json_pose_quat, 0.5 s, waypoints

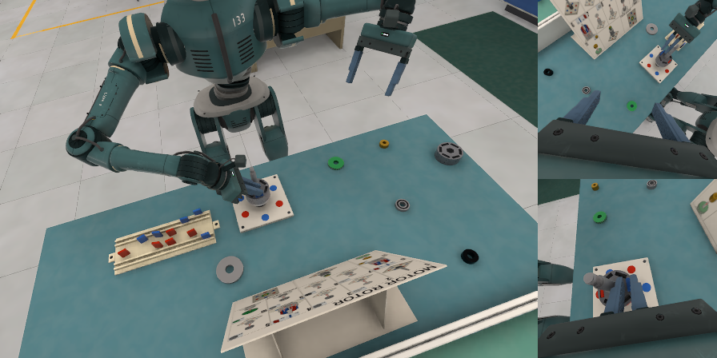R 451 -22 934, -3 65 -76, 100 5 0, 12. L 414 302 1158, 29 -42 -86, -83 -56 0, 90. Base. Camera 935 -53 1591, -61 9 -79, 28 95 -11
{"right": {"position": [0.451, -0.022, 0.934], "rotation": [0.249, -0.646, -0.682, -0.238], "gripper": 0.012}, "left": {"position": [0.414, 0.302, 1.158], "rotation": [0.124, 0.851, -0.453, 0.235], "gripper": 0.090}, "base": [0.000, 0.000, 0.000]}

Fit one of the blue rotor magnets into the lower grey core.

{"right": {"position": [0.451, -0.023, 0.936], "rotation": [0.247, -0.649, -0.678, -0.240], "gripper": 0.000}, "left": {"position": [0.415, 0.302, 1.158], "rotation": [0.119, 0.852, -0.454, 0.233]}}
